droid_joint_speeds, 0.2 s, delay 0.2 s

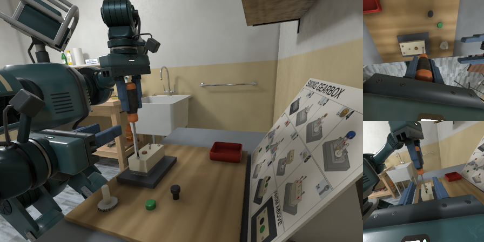R joints 69 87 -79 104 1 63 -100, 411 -261 1050, 17 98 0, 98 -17 -1, 46. L joints 109 -15 -80 57 103 -103 -134, 420 -148 1081, 1 -1 -100, -48 -88 0, 29. Torso joints 336. Base. Camera 641 -580 1159, -20 94 -26, 98 20 -6

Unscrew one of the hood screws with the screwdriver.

[0.00, 0.00, 0.00, 0.00, 0.00, 0.00, 0.00, 0.58, 0.10, -0.01, -0.14, -0.01, 0.14, 0.06, 2.10, 0.99, -0.002, 0.000, 0.000, 0.00]
